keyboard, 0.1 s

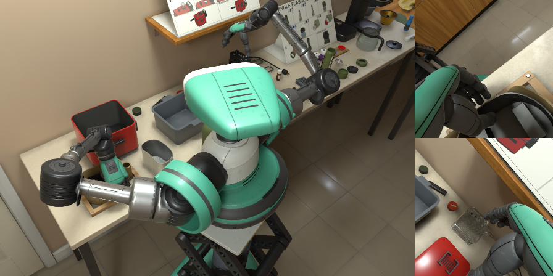R 142 803 1276, 0 100 0, -81 0 59, 96, tips 15 -12 123, 21 106 124, 4 106 125, -13 107 122, -28 104 102. L -301 1070 767, -10 99 7, -55 -11 83, 21, tips 15 -29 125, 21 -65 126, 4 -64 125, -12 -64 122, -28 -66 109. Base. Camera 1985, 2 72 70, 100 -3 0

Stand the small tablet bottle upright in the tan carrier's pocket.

L> r10 x1
